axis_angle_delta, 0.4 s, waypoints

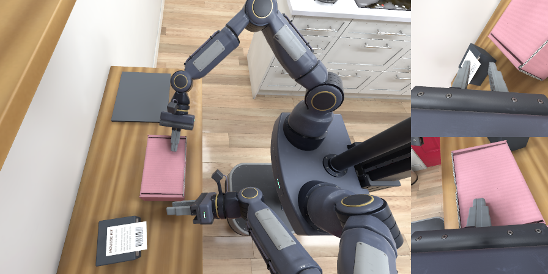R 563 -50 961, 12 78 -61, 99 -15 0, 0. L 550 154 992, 94 0 -34, -30 -46 -84, 31. Base. Camera 502 222 1614, -7 -43 -90, -100 1 7

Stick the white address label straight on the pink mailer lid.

right position: 0.0 0.0 0.0; rotation: -0.97 0.05 -0.22 0.1
left position: 2.2 4.0 -0.7; rotation: 0.87 -0.21 -0.44 17.9; gripper: 3.4
base: 0.0 0.0 0.0
